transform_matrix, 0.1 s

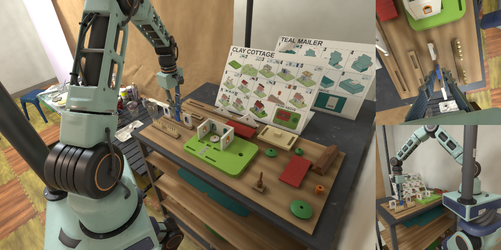R 373 406 90, 0 0 -100, -93 -36 0, 24. Base. Camera 113 -353 598, 30 74 -61, 89 -45 -11
matrix: 0.363 -0.932 -0.002 0.373 -0.932 -0.363 0.003 0.406 -0.004 0.000 -1.000 0.090; gripper: 0.024
base: 0.000 0.000 0.000

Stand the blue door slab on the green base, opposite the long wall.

matrix: 0.363 -0.932 -0.001 0.373 -0.932 -0.363 0.005 0.406 -0.005 -0.001 -1.000 0.079
